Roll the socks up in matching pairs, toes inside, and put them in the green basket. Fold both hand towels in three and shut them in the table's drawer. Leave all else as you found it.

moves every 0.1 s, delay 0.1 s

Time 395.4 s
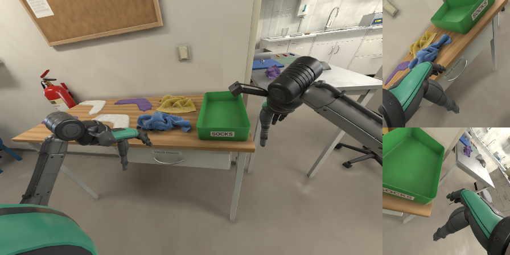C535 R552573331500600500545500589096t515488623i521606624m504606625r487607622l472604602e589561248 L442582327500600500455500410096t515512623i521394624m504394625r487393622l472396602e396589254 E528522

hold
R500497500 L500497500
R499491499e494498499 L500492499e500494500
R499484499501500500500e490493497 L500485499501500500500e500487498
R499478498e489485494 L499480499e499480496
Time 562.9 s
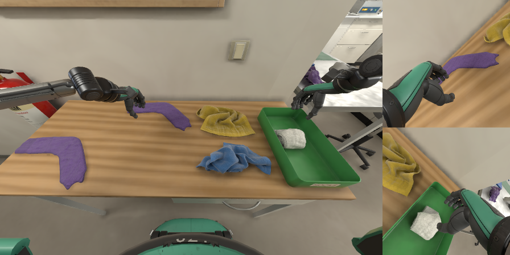C549 R611587342501599483491517598057t515511625i521583625m504583625r487584622l472586609e622559247 L447589349502600509479509403044t515483625i521424625m504424625r487424621l472421609e381531260 E500543

hold
B500503500
B501512500
B503525500
R495498501500500499500 B505539501
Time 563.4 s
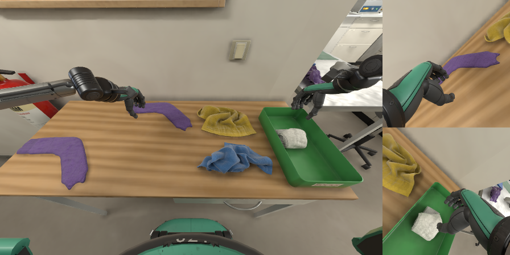C549 R611588343500599483491517598057t515511625i521583625m504583625r487584622l472586609e622559247 L446589349502600509479509403044t515483625i521424625m504424625r487424621l472421609e381531260 E500543

R493497501 B506549501
B507556501
B507558501
B507556501
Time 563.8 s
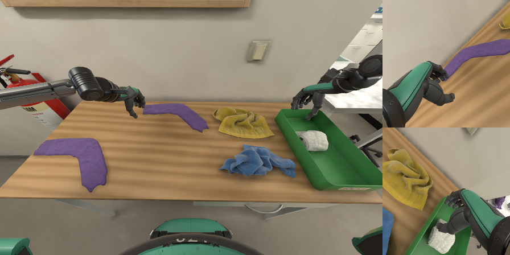C549 R611587343501599483491517598057t515511625i521583625m504583625r487584622l472586609e626559247 L447590349502600509479509403044t515483625i521424625m504424625r487424621l472421609e385531260 E500543

B506550501
B505542501
B503530501
B502516501
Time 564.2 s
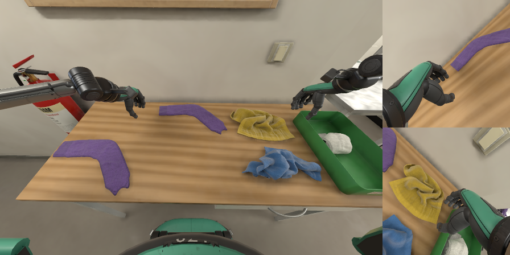C549 R611587342502598483491517598057t515511625i521583625m504583625r487584622l472586609e625559247 L447590349503600509479509403044t515483625i521424625m504424625r487424621l472421609e384531260 E500543

hold
hold
hold
hold
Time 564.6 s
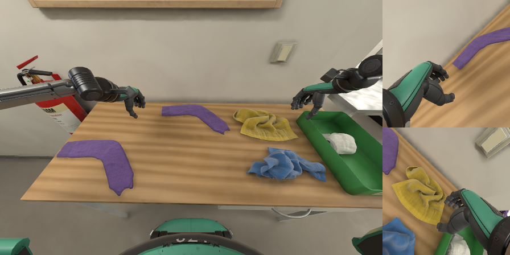C549 R611587343501599483491517598057t515511625i521583625m504583625r487584622l472586609e621559247 L447589349502600509479509403044t515483625i521424625m504424625r487424621l472421609e381531260 E500543

hold
R486499501501498500500r500499500l500499500 L501501506500499500500 B500500500
R476500503502495500500t500501500i500498500m500498500r500498500l500498500 L507501514499498500500t500499499
R466502505503493501500t500504500 L511502521499498500500
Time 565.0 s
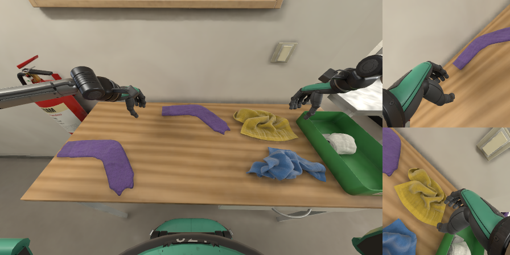C549 R608587343502599484489516598057t515511625i521583625m504583625r487583622l472585609e623560248 L448590351502600509480509403044t515483625i521424625m504424625r487424621l472421609e383531261 E500543

R457503507503491501500t500502500m500498500r500498500l500498500 L512504525499497501500t500499500r500501500l500501500
R452503507504490501500t500504500i500498500m500498500 L511506526498496501500i500501500m500501500
R452503507504490501500t500509499i500494500m500497500r500498500l500498500 L511507526499496500500i501500500m500499500
R454505506504490502500t500501500i500499500m500499500r500498500 L512508524499497500500t500495499i500502500m500501500
